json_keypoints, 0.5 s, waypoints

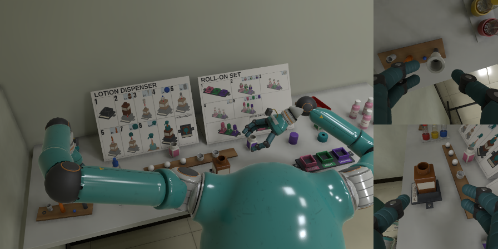R 423 -8 170, -12 82 -56, 99 16 1, 73, tips 0 -46 145, 12 45 147, -12 44 147. L 245 614 159, 2 0 -100, -14 -99 -1, 45, tips 0 31 146, 12 -30 147, -12 -30 147. Base. Camera -577 200 1058, 78 2 -63, 1 -100 -3
{"right": {"points": [438.0, -106.4, 237.6, 377.1, -15.7, 169.6, 469.1, -0.9, 170.7], "thumb": [0.0, -45.7, 145.1], "index": [11.5, 44.6, 146.6], "middle": [-11.5, 44.5, 146.6]}, "left": {"points": [242.2, 613.5, 278.5, 240.2, 581.9, 158.3, 249.4, 645.9, 158.8], "thumb": [0.0, 31.4, 145.7], "index": [11.5, -30.4, 146.8], "middle": [-11.5, -30.4, 146.8]}, "base": [0.0, 0.0, 0.000]}

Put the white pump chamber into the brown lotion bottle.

{"right": {"points": [438.5, -105.2, 237.5, 376.7, -15.0, 169.3, 469.5, 0.4, 170.4], "thumb": [0.0, -45.9, 145.1], "index": [11.5, 44.9, 146.6], "middle": [-11.5, 44.8, 146.6]}, "left": {"points": [242.9, 611.3, 248.2, 240.8, 579.9, 128.0, 250.0, 643.9, 128.5], "thumb": [0.0, 31.2, 144.9], "index": [11.5, -30.7, 146.9], "middle": [-11.5, -30.7, 146.9]}, "base": [0.1, -0.4, -0.001]}
